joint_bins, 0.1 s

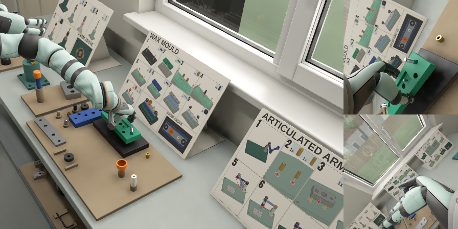R joints 126 51 -65 132 -140 80 -13, 352 100 502, 20 96 -17, 88 -26 -40, 81, tips 13 -10 103, 18 89 104, 3 90 105. L joints 76 42 -76 80 73 -104 108, 601 220 68, -13 30 -95, -93 -37 1, 50, tips 12 -7 105, 17 -69 105, 3 -69 105. Torso joints 241. Camera 419 -736 827, 28 76 -59, 95 -29 9

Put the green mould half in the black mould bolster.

128 128 128 128 128 128 128 255 128 128 128 128 128 128 128 128 128 127 127 127 127 126 130 127 110 128 128 128 128 128 128 128 128 128 128
